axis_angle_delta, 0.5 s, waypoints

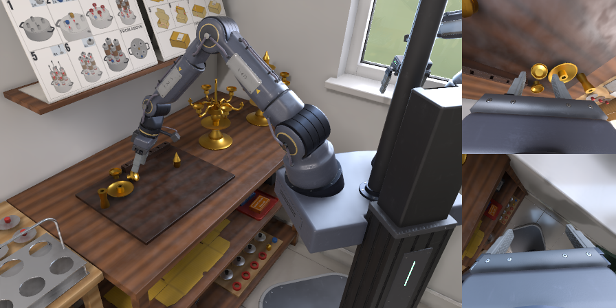R 307 -271 304, 25 -5 -97, -17 -99 0, 110. L 380 622 74, -1 34 -94, -91 39 16, 54. Base. Camera -704 604 799, 81 -23 -54, -25 -97 3

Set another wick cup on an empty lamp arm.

left position: -0.3 1.4 -3.9; rotation: -0.06 0.10 0.99 1.5
base: 0.0 0.0 0.0
